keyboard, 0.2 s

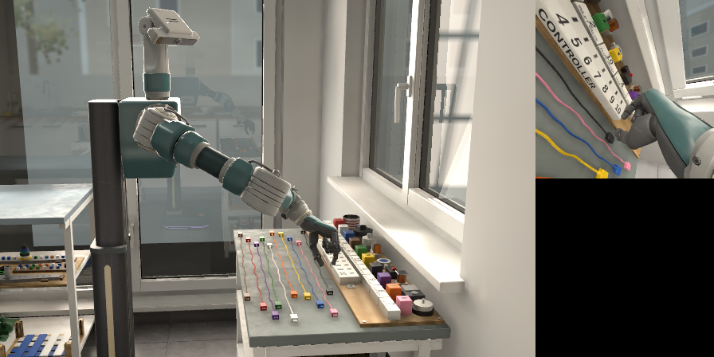R 178 559 1530, 12 88 -46, 98 -3 19, 10, tips 15 29 124, 15 65 125, 6 44 75, -10 40 66, -21 39 60. Base. Camera 1434, 0 20 98, 100 -1 0

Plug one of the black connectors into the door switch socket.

> a7 f6 s25 q6
